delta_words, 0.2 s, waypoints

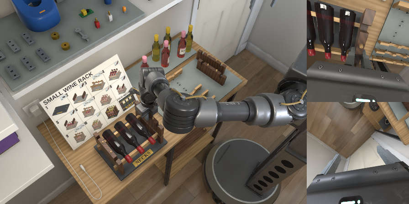R 593 925 1219, 0 100 0, -99 0 -15, 110. L -19 1057 601, 0 100 0, 76 0 65, 18. Base. Camera 1216, 0 84 54, 100 0 0

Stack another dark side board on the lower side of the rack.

R right 0 L right 1 down 5 near 1 tipaway 0 close 18 B500500500
